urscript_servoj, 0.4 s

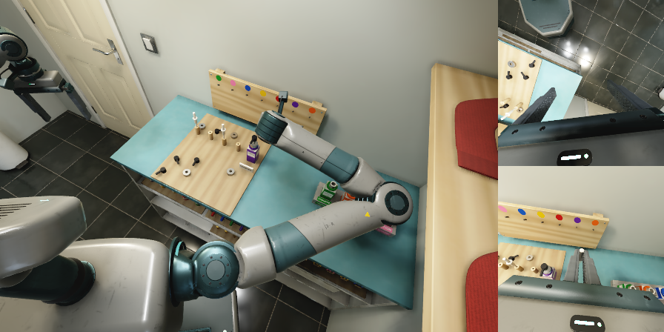R joints 109 80 -86 136 -122 99 81, 535 -503 315, 64 -41 -64, -54 -84 0, 9. L joints 117 42 -102 87 -70 98 -136, 640 289 307, 0 0 -100, 0 100 0, 128. Torso joints 705. Base. Camera -26 -279 894, 56 -9 -82, -11 -99 4
servoj([1.8953, 1.4026, -1.4928, 2.3809, -2.1298, 1.7308, 1.4099]) # right
rq_move(236) # right
servoj([2.0477, 0.7258, -1.7766, 1.5123, -1.2244, 1.7060, -2.3670]) # left
rq_move(0) # left
set_torso([0.705])
set_base([0.000, 0.000, 0.0000])

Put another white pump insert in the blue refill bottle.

servoj([1.8955, 1.7955, -1.4474, 2.3757, -2.0916, 1.5339, 1.0690]) # right
rq_move(242) # right
servoj([2.0479, 0.7240, -1.7768, 1.5090, -1.2248, 1.7072, -2.3686]) # left
set_torso([0.704])
set_base([0.000, 0.000, 0.0001])
